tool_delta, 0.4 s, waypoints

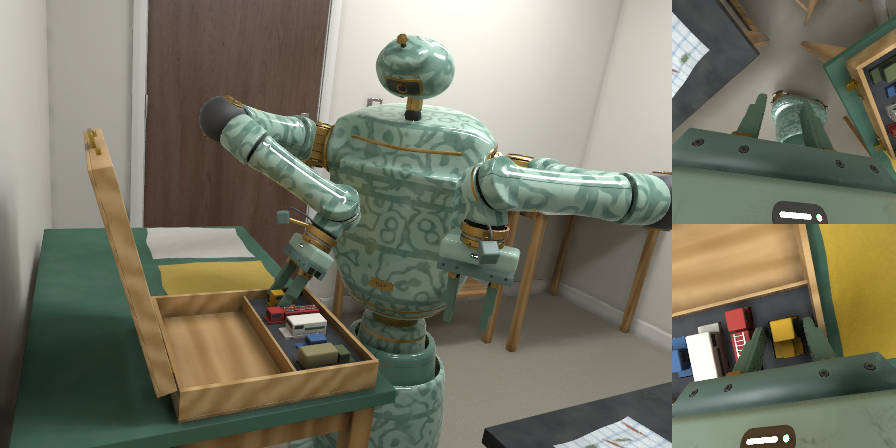R -59 412 925, -46 86 -23, -44 1 90, 49. L 244 327 734, 0 100 -1, -92 0 40, 44. Base. Camera 464, 3 26 96, 99 -12 0

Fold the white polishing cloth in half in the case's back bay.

R507501487499499501499 L500500500
